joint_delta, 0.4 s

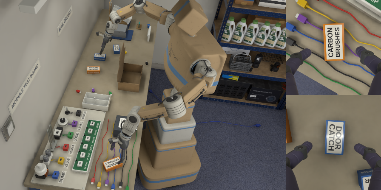R joints 95 62 -125 73 -44 1 -149, 467 -561 100, 33 -10 -94, -28 -96 0, 76, tips 0 -46 146, 0 46 146. L joints 95 42 -125 74 -47 -4 -132, 527 421 98, 33 8 -94, 23 -97 0, 81, tips 0 49 146, 0 -48 147. Torso joints 566. Base. Camera 695 1276 1428, -23 -68 -70, -97 24 8

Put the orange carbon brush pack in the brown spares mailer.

R479490500479518507498499t500500500i500501500 L483490499478514504495501t500501500i500500500 B500500500
